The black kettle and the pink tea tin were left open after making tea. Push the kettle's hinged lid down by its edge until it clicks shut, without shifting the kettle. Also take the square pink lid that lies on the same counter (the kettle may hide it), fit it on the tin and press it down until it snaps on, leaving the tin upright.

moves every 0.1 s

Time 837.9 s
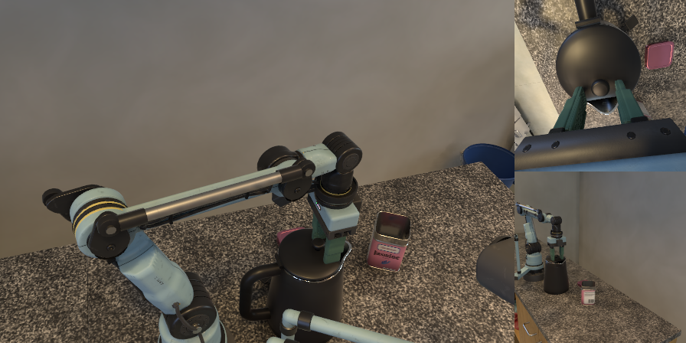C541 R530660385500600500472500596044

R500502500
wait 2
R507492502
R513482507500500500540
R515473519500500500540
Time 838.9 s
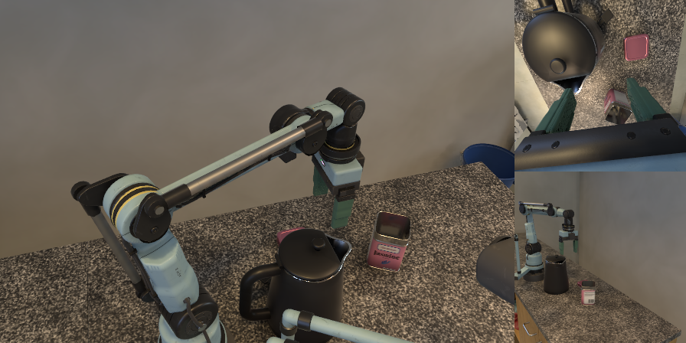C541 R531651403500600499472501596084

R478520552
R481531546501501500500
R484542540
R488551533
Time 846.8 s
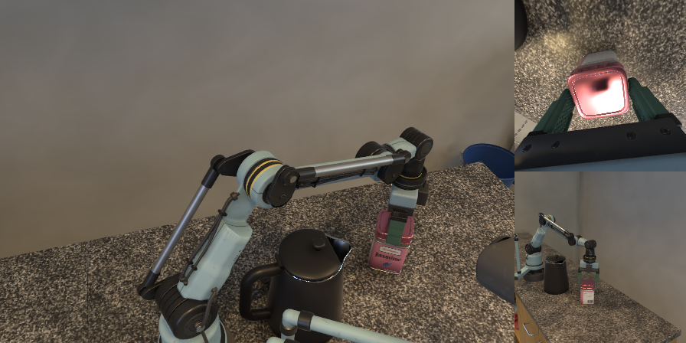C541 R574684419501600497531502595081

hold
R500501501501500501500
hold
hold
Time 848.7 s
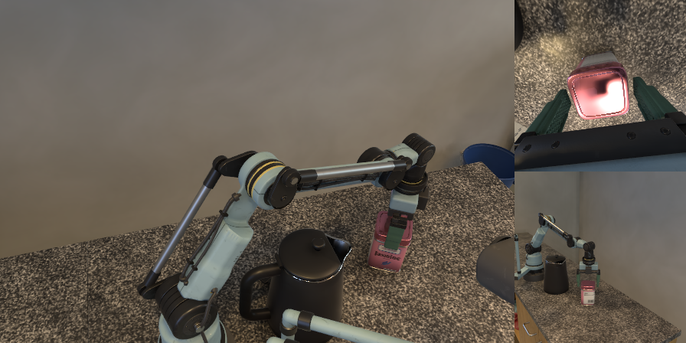C541 R573686419500600500531500595094

R500485500
R500470500
R500456500
R500448500
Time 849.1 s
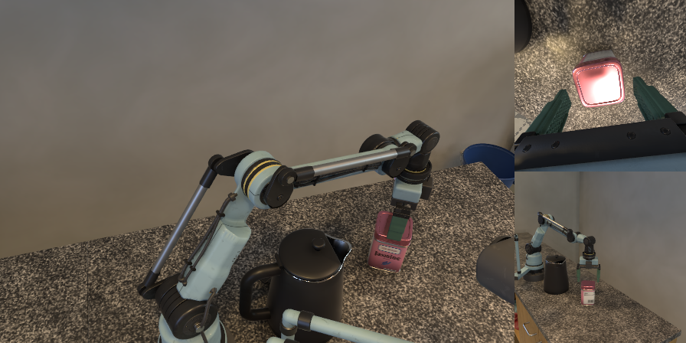C541 R574676419500600500531500595094

R500452500
R499461499
R499478499
R500491500
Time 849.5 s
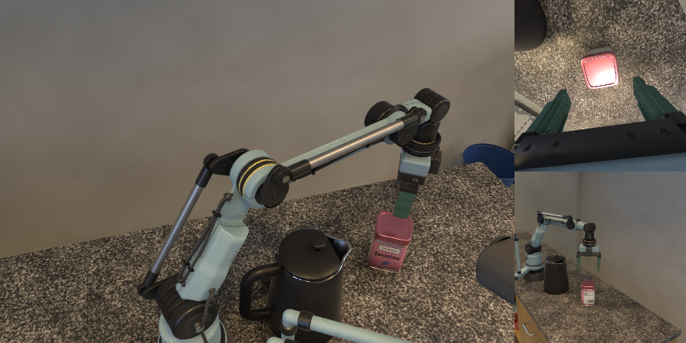C541 R573661419500600500531500595094

hold
hold
R500500500
hold
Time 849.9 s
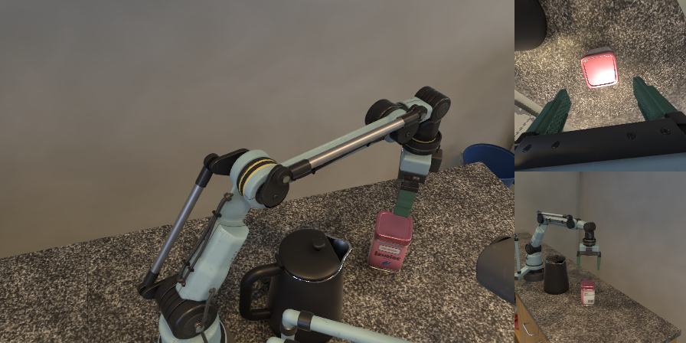C541 R573661419500600500531500595094

hold
hold
hold
hold
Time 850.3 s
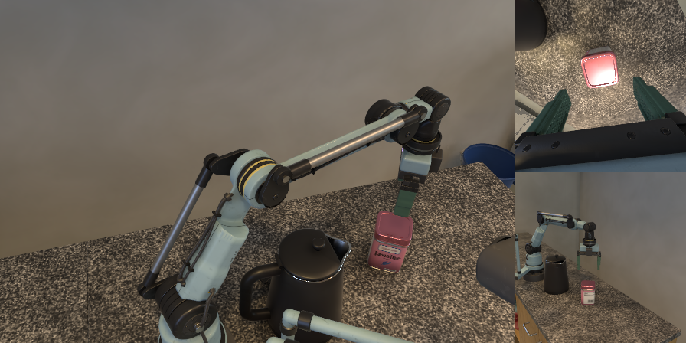C541 R573661419500600500531500595094

done
